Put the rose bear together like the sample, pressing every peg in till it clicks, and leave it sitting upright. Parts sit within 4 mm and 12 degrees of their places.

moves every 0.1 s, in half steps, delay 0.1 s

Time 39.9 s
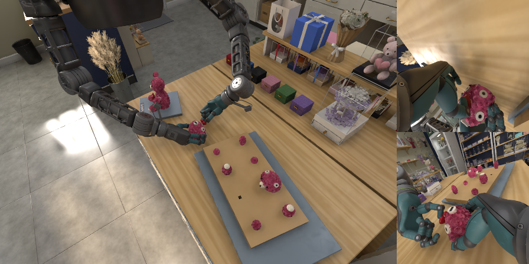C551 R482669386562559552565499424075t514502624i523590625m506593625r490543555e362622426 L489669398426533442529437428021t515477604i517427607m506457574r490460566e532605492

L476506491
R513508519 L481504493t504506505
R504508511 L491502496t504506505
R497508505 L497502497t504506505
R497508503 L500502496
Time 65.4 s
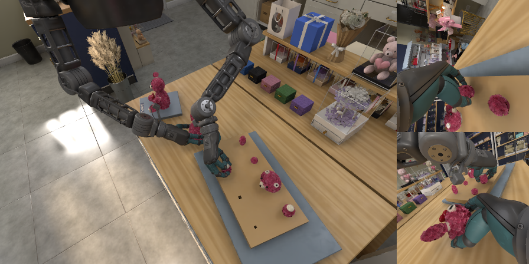C551 R482670386562558553566498425075t517505625i524595625m506597625r490543555e361623426 L508664338562573472542499591027t517473627i524430625m504434623r490460566e536603447

hold
Li497518495
L498502499500500500500
hold
hold
L500488500
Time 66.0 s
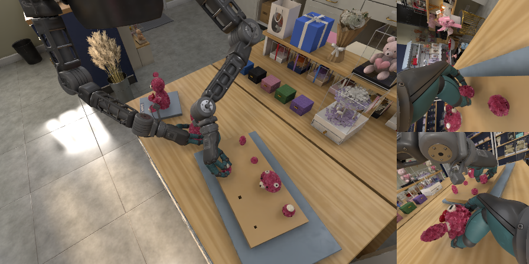C551 R482670386562558553566498425075t517505625i524595625m506597625r490543555e361623426 L508664338562573472542499591027t516474627i523431625m503434623r490460566e536603447

L500474500
Rt500555484i498471498 L502456501498498504500
L501446503497496505500
L500440513494490513500
L497436525492484518500
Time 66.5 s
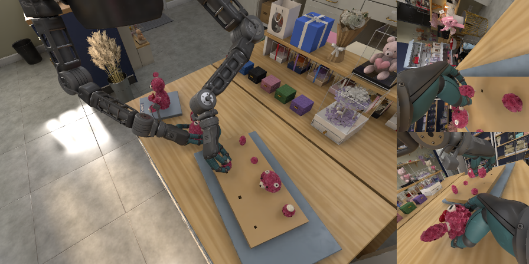C551 R482670386562558553566498424075t517505625i525595625m506597625r490543555e362623426 L508655338561575472540501592026t518473627i523430625m503435622r490460566e538600448

L499442541489480524500
L498452552489478528500e527480541
L497466560488476530500e527480547
L496474562487476529500
L495486564487476529500
